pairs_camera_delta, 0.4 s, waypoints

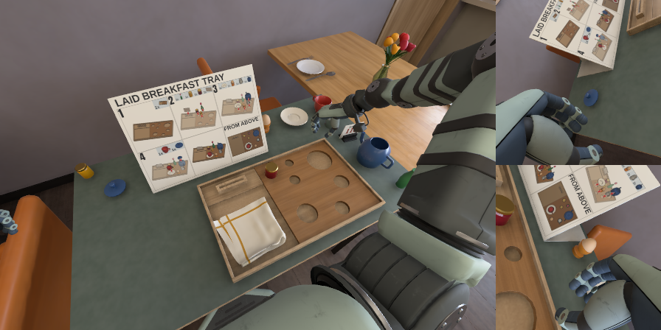R 239 -107 685, -1 61 79, -80 -48 36, 26, tips 13 21 104, 18 59 105, 4 61 105, -11 61 103. L -465 141 395, 0 60 80, -23 78 -58, 28, tips 13 -19 104, 17 -60 105, 3 -60 105, -11 -60 102. Base. Head -26 53. Camera 604, 0 -60 -80

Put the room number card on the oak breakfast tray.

R: position x=+117 y=-50 z=+48 rotation rx=-0.4 ry=+16.8 rz=+21.3 grip=+4 thumb thumb_x=+0 thumb_y=-3 thumb_z=+1 index index_x=+0 index_y=+2 index_z=+1 middle middle_x=+0 middle_y=+0 middle_z=+0 ring ring_x=+0 ring_y=+0 ring_z=+0 | L: position x=+0 y=+0 z=+0 grip=+1 thumb thumb_x=+0 thumb_y=+1 thumb_z=+1 index index_x=+0 index_y=-1 index_z=+1 middle middle_x=+0 middle_y=+0 middle_z=+0 ring ring_x=+0 ring_y=+0 ring_z=+0 | base forward=+0 left=+0 turn_left=+0.0
